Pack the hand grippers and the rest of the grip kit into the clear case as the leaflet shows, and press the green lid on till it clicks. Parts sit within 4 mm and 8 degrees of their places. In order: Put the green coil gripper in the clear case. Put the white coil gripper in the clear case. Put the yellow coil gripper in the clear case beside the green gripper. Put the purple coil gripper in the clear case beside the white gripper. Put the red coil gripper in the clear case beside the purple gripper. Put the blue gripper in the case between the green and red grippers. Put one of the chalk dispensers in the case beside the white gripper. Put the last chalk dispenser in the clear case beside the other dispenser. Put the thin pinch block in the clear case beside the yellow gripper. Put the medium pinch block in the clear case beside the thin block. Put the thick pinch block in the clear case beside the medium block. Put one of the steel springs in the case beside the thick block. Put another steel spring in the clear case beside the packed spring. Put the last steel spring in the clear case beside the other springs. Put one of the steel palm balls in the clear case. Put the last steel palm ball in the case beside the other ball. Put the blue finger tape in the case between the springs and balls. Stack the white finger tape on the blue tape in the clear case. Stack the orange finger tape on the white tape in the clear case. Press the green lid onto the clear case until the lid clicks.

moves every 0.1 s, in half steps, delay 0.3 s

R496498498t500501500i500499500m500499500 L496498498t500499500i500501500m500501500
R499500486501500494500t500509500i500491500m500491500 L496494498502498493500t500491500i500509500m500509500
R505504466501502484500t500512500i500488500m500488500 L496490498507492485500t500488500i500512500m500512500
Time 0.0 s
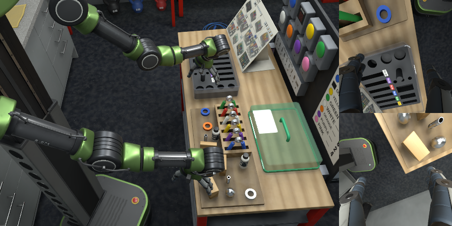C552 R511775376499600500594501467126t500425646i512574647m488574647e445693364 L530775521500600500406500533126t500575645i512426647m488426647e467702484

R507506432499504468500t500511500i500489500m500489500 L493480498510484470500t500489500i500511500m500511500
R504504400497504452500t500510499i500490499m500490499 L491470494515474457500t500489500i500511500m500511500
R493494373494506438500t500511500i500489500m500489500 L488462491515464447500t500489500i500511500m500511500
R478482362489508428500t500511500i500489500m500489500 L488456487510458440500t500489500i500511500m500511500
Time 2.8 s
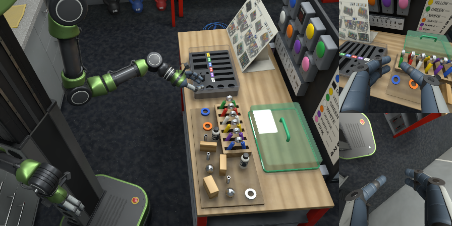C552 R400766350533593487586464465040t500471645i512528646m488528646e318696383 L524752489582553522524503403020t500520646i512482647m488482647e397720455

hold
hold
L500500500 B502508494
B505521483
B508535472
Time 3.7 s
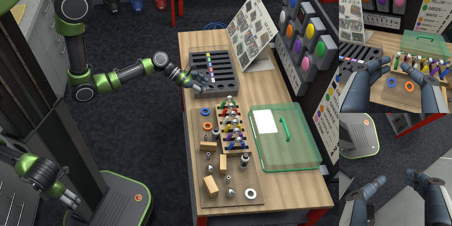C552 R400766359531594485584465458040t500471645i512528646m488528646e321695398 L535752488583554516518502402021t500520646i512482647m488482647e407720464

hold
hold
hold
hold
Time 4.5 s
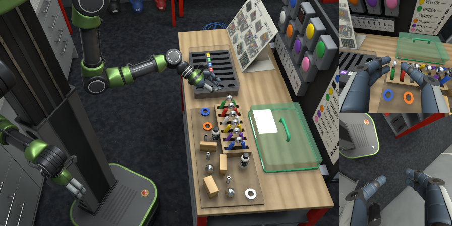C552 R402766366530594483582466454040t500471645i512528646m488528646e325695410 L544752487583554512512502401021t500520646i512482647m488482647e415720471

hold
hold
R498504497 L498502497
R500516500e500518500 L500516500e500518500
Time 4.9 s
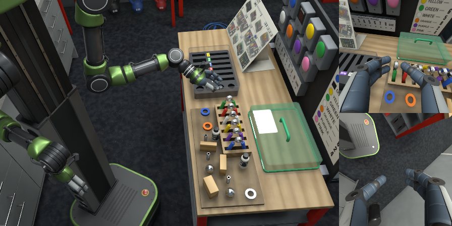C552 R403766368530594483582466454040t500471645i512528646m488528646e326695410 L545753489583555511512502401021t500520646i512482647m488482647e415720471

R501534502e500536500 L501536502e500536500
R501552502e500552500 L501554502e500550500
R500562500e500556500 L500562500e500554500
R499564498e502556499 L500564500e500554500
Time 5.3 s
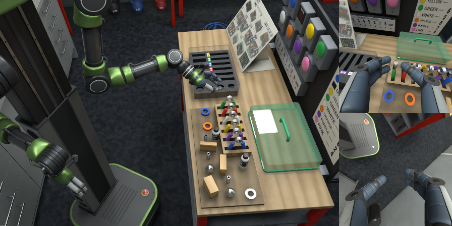C552 R402769367530594483582466454040t500471645i512528646m488528646e326697410 L545755488583554512513502401021t500520646i512482647m488482647e415722471

R499560498e500554500 L499558498e500554500
R500548500e500552500 L500546500e500554500
R500530500e497540500 L500528500e500542500
R500512500
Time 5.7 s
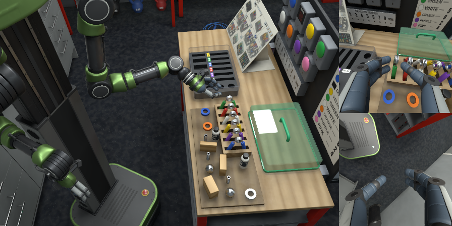C552 R402779367530594483582466454040t500471645i512528646m488528646e326707410 L545765488583554512513502401021t500520646i512482647m488482647e415731471

hold
hold
hold
L500504500
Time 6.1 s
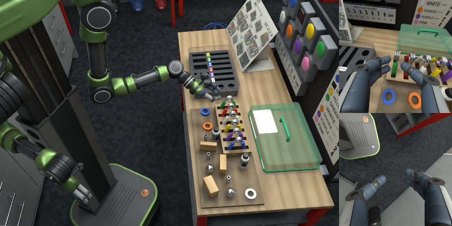C552 R402783367530594483582466454040t500471645i512528646m488528646e326712410 L545769488583554511512502401021t500520646i512482647m488482647e415737471

L502512499
L502538499
L502562499
L500570500
L500558500
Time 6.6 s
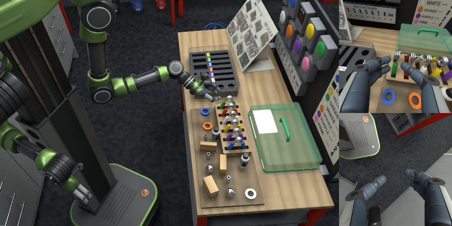C552 R402783367530594483582466454040t500471645i512528646m488528646e326712410 L545771488583554512513502401021t500520646i512482647m488482647e415737471

L499536498
hold
hold
hold
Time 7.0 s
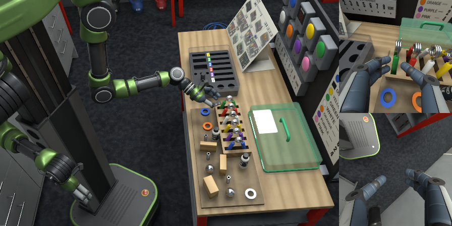C552 R402783367530594483582466454040t500471645i512528646m488528646e326712410 L545781488583554512513502401021t500520646i512482647m488482647e416737471

hold
L514512502503502500500
L528522501506504501500
L540528503
L540524503t500495500i500504500m500504500
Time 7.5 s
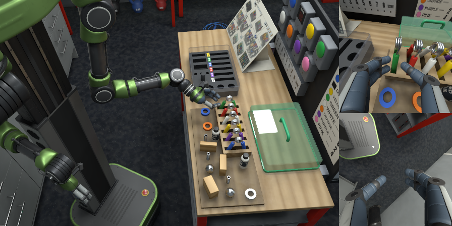C552 R402783367530594483582466454040t500471645i512528646m488528646e326712410 L546782488583554512512502401021t500520646i512482647m488482647e417737472

L527516503i500505500m500505500
L514508502t500494500i500505500m500505500
Lt500494500i500501500m500505500
Lt500495498i500504499m500504499
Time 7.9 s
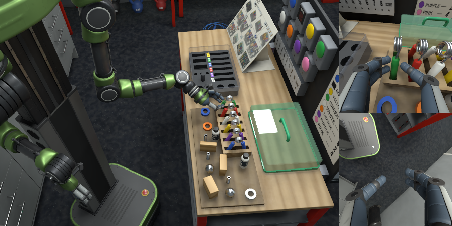C552 R403783367530594483582466454040t500471645i512528646m488528646e326712410 L552786489583554511511504401015t500517646i512484647m488484647e423738474

Lt500488494i500510496m500510496
L500500500t500481490i500517493m500516493
Lt500480489i500517492m500517492
L500496500t500480490i500517492m500517492
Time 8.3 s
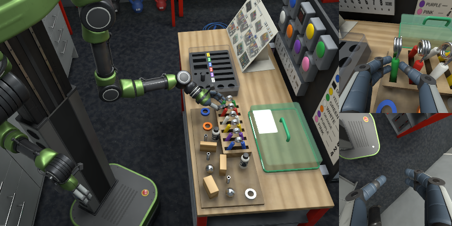C552 R402783367530594483582466454040t500471645i512528646m488528646e326712410 L552787489583554511511504401012t500514646i512485647m488485647e424738474

L499478498i500517493
L499456498m500517493
L499432498
L500416503
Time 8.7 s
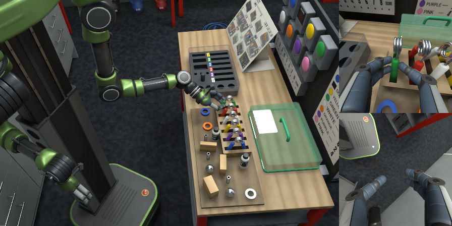C552 R402783367530594483582466454040t500471645i512528646m488528646e326712410 L552786489583555511511504401010t500513645i512486646m488486646e424738474

L499396516
L499382536
L497388574
L499408610499498498500
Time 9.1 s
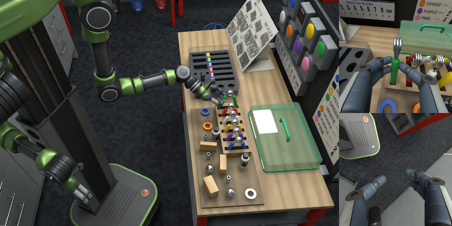C552 R402783367530594483582466454040t500471645i512528646m488528646e326712410 L552773489583555511511504401010t500513645i512486647m488486646e422738474

L499438640
L498464656
L497486664
L496498667
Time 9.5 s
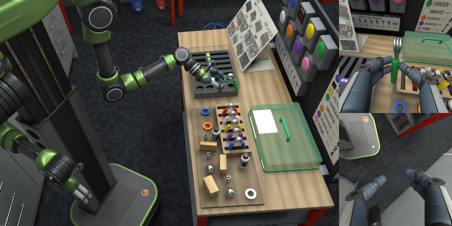C552 R402783367530594483582466454040t500471645i512528646m488528646e326712410 L552757505583554511511504401010t500513645i512486647m488486646e429738475

L496508667498498501500
L496516662
L496524662
L496530660
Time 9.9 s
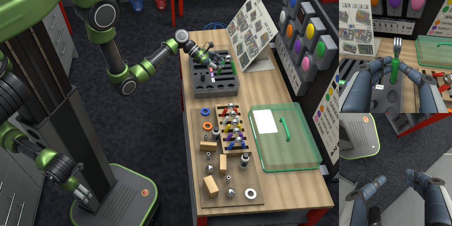C552 R403783367530594483582466454040t500471645i512528646m488528646e326712411 L552756533583554511511503401010t500513645i512486647m488486646e441738485

L496540657500498500500
L496548650
L495558631
L494562606
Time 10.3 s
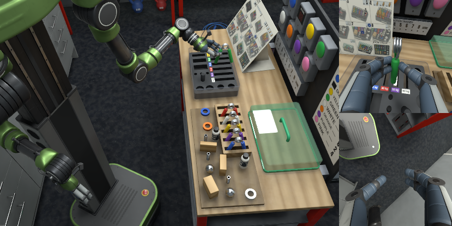C552 R403783368530594483582466454040t500471645i512528646m488528646e326712411 L552761560583554511512502401010t500513645i512486647m488486646e451733502

L494558569
L496548538
L498528514t500481491i500518492
L498512504
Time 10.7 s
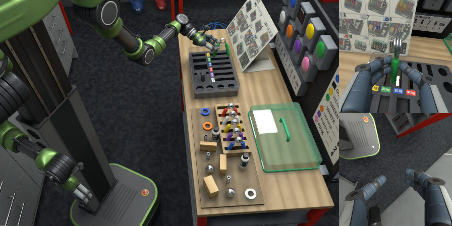C552 R403783368530594483582466454040t500471645i512528646m488528646e326712411 L551772580583554511512502401010t500513645i512486647m488486646e458725519

hold
hold
hold
hold
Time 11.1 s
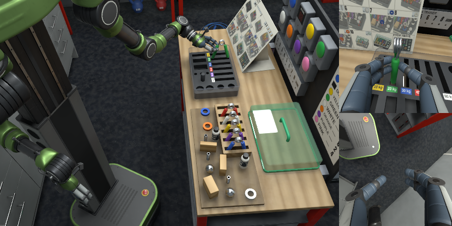C552 R403783368530594483582466454040t500471645i512528646m488528646e326712411 L551776582583555511512502401010t500513645i512486647m488486646e459723521

hold
L500496497
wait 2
L498496497
L499498496503500500500
L499500496504500499500
L499506496
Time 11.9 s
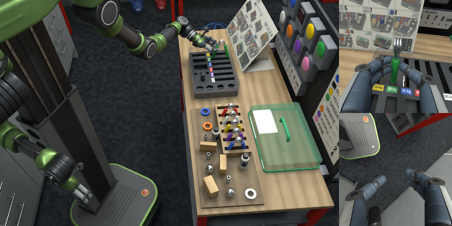C552 R403783368530594483582466454040t500471645i512528646m488528646e326712411 L551776582583555512512502401010t500513645i512486647m488486646e459723521

L498508497
L499512498
L499512498
L499512498
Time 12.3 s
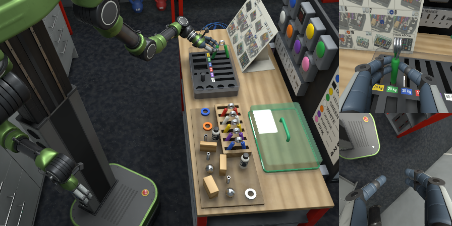C552 R403783368530594483582466454040t500471645i512528646m488528646e326712411 L551777582583554513512504401010t500513645i512486647m488486646e459723521

L499510498
L499510498t500482492
L499512498
L499512498
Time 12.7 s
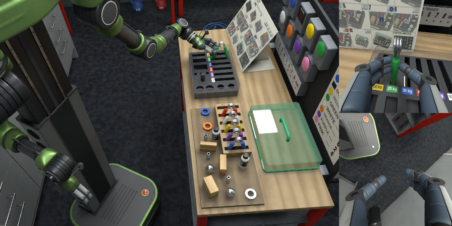C552 R403783368530594483582466454040t500471645i512528646m488528646e326712411 L551779582583554512512504401010t500513645i512486647m488486646e460723522

L499512498
L499510498
L498512497
L498512497
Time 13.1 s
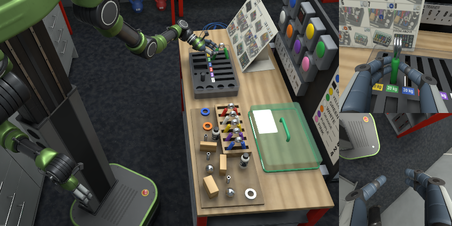C552 R403783368530594483582466454040t500471645i512528646m488528646e326712411 L551782582583554513512504401010t500513645i512486647m488486646e460722522

L498512497
L499512498
L499510498
L499510498
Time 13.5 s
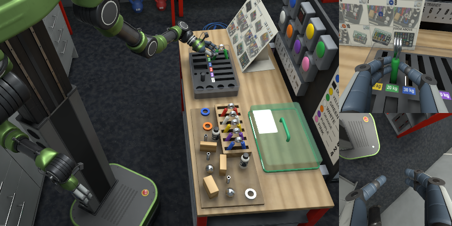C552 R403783368530594483582466454040t500471645i512528646m488528646e326712411 L551784582583554512512504401010t500513645i512486647m488486646e461721523

L499510498
L499512498
L499510498
hold
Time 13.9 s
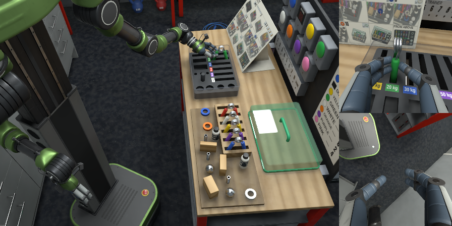C552 R403783368530594483582466454040t500471645i512528646m488528646e326712411 L551786582583554513512504401010t500513645i512486647m488486646e462720525

hold
hold
hold
Lt500491497i500510497m500509497
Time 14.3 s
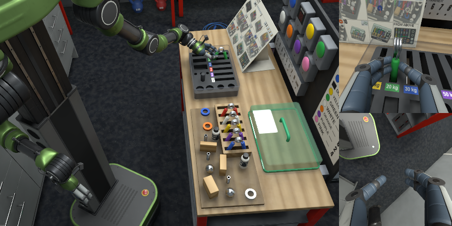C552 R403783368530594483582466454040t500471645i512528646m488528646e326712411 L551788582583554512512504401010t500513645i512486647m488486646e462719526

Lt500501500i500501500m500501500
Lt500501500i500498500m500498500
Lt500502500i500497500m500497500
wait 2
L489494496
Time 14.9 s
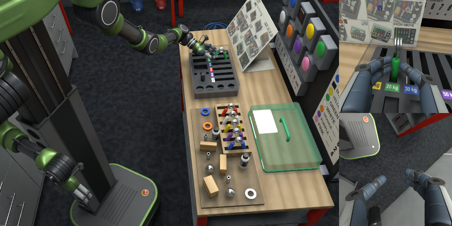C552 R403783368530594483582466454040t500471645i512528646m488528646e326712411 L551788582583554513512504401014t500516645i512484647m488485647e462719526

L474482495t500501500
L456468490t500503500i500499500m500499500
L443454483
L441444457498500504500m500499500
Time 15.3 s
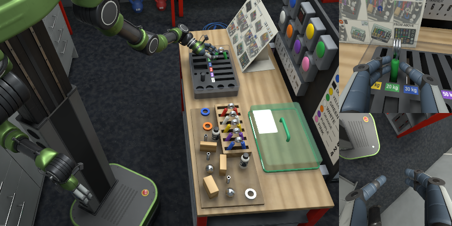C552 R403783368530594483582466454040t500471645i512528646m488528646e326712411 L551787582583554513512504401016t500517645i512482647m488483647e461721524

L451442420494504509500m500499500
L463448386490506513500
L474458360489508516500
L480468345491508514500
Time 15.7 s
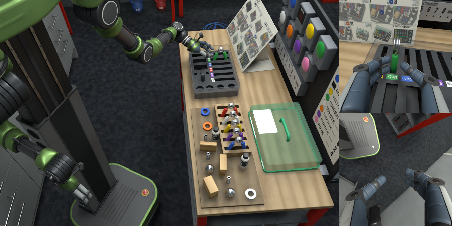C552 R402783368530594483582466454040t500471645i512528646m488528646e326712411 L542780578582555512512504401020t500519645i512482647m488482647e452729512

L482474341491510514500
L483478339492510513500
L483482339493512515500
L484484337496512515500
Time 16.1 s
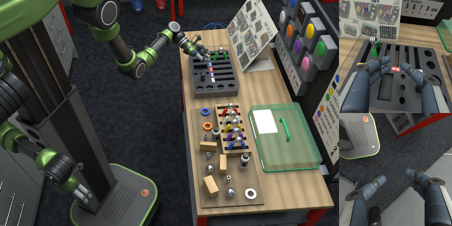C552 R402783367530594483582466454040t500471645i512528646m488528646e326712410 L537773555577563506508499400020t500519645i512482647m488482647e444736495

L486486339498514514500
L484488340500514513500
L484490340501514512500
L484490340503514510500
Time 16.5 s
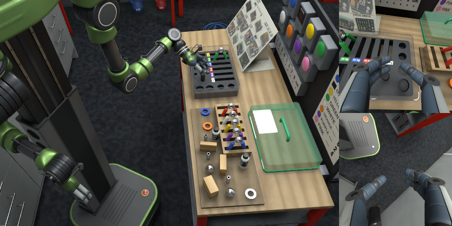C552 R402783367530594483582466454040t500471645i512528646m488528646e326712410 L534771528571570500503497400020t500519645i512482647m488482647e435738480

L483490339504514509500
L481492340505514506500
L481492340506514505500
L482494341507516502500
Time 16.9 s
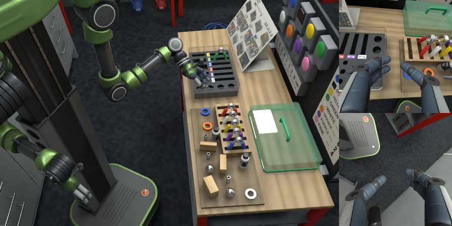C552 R402783367530594483582466454040t500471645i512528646m488528646e326712410 L532769501566575496495498400020t500519645i512482647m488482647e424738472

L482494341507516500500
L482496341508516497500
L481498340506516495500
L483496339505516494500
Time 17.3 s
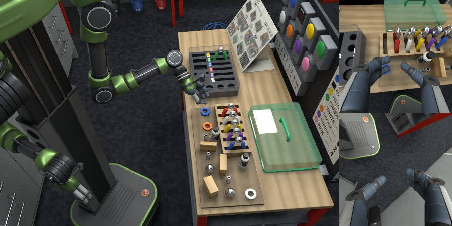C552 R402783367530594483582466454040t500471645i512528646m488528646e326712410 L529768474563578494488502401020t500519645i512482647m488482647e413736472

L483498339504516492500
L483498339503514488500
L483500339500514487500
L481500340499514486500
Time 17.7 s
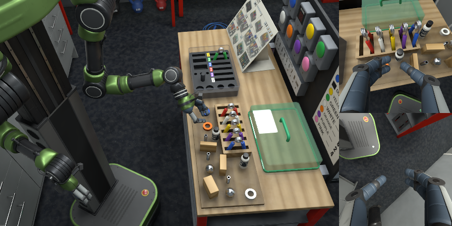C552 R402783367530594483582466454040t500471645i512528646m488528646e326712410 L526767447564576492479508402020t500519645i512482647m488482647e410736481

L481500340497514485500
L481500340497514485500
L482500337494514485500
L482502337492514486500
